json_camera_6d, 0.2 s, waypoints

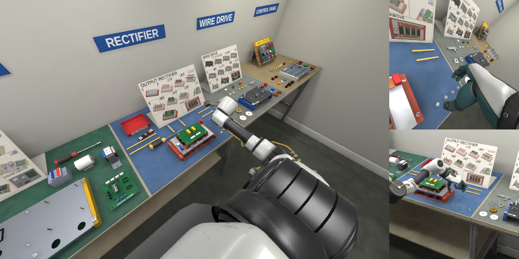R 172 -70 855, 2 61 79, 30 -76 58, 66, tips 15 4 125, 23 85 125, 6 85 125, -10 40 66, -21 39 60. Base. Head -39 48. Camera 698, 0 -67 -75
{"arm": {"position": [0.172, -0.070, 0.855], "rotation": [-0.954, -0.222, 0.200, 0.297, -0.759, 0.580], "gripper": 0.066, "thumb": [0.015, 0.004, 0.125], "index": [0.023, 0.085, 0.125], "middle": [0.006, 0.085, 0.125], "ring": [-0.010, 0.040, 0.066], "little": [-0.021, 0.039, 0.060]}, "base": [0.000, 0.000, 0.000], "head": [-0.685, 0.838]}

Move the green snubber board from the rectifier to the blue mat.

{"arm": {"position": [0.111, -0.055, 0.829], "rotation": [-0.887, -0.340, 0.313, 0.461, -0.701, 0.544], "gripper": 0.062, "thumb": [0.015, 0.007, 0.125], "index": [0.023, 0.084, 0.125], "middle": [0.006, 0.084, 0.125], "ring": [-0.011, 0.040, 0.066], "little": [-0.020, 0.039, 0.060]}, "base": [0.000, 0.000, 0.000], "head": [-0.685, 0.838]}
